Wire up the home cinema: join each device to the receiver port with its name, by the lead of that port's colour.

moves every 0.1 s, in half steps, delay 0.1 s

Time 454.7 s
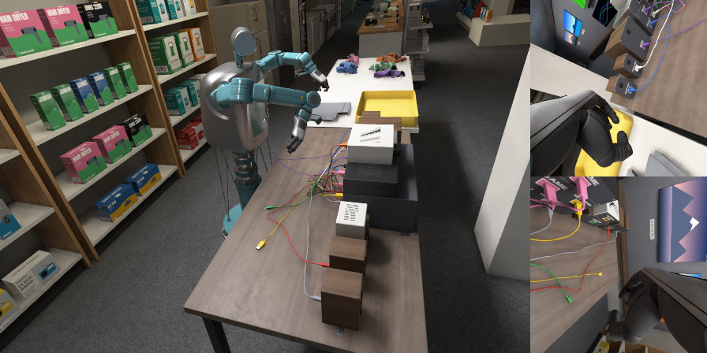C533 R504652528437578502496500400014t517526607i517568607m507543574e470590543 L571656720521596519431500573008t518470606i518436607m506457574e508613791

B465459500
B470465500
B477473500
B485482500
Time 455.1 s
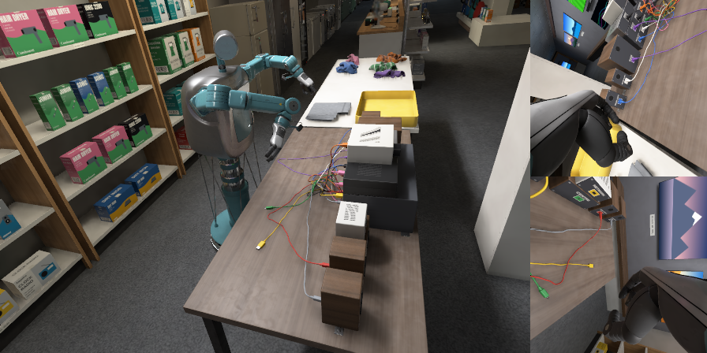C533 R483652517437578503496500400014t517526607i517568607m507543574e449590531 L551656709521596519432500573008t518470606i518436607m506457574e487613779

hold
hold
hold
hold
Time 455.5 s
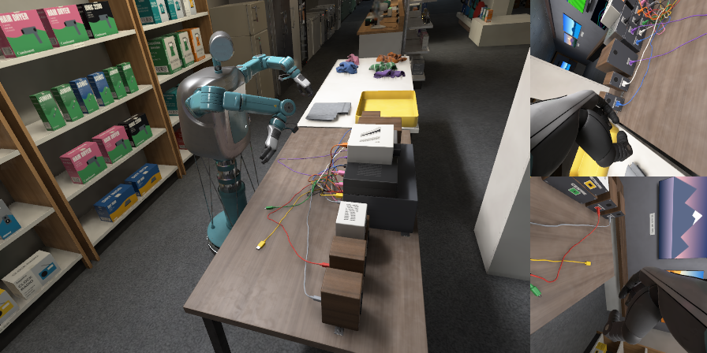C533 R480652515437578503496500400014t517526607i517568607m507543574e443590528 L548656707521596519431500573008t518470606i518436607m506457574e482613776

hold
hold
hold
hold
